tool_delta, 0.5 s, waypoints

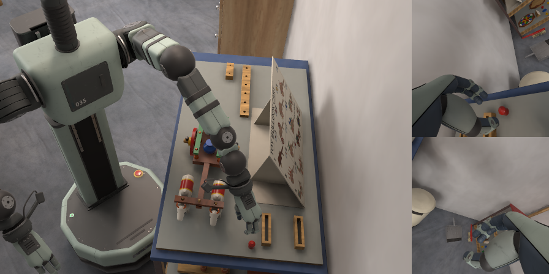R -371 986 377, 5 100 -6, 70 -8 -71, 24, tips 13 21 105, 20 57 105, 6 58 105, -8 34 55. L 125 1041 518, 0 100 1, -52 -1 85, 33, tips 12 -17 104, 20 -62 105, 5 -62 105, -8 -34 55. Base. Camera 1171, 1 78 62, 100 -2 0

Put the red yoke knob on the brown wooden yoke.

R500500500t500500500i500500500m500500500r500500500 L484470578500501484499t500500500i500500500m500500500r500500500 B500500500
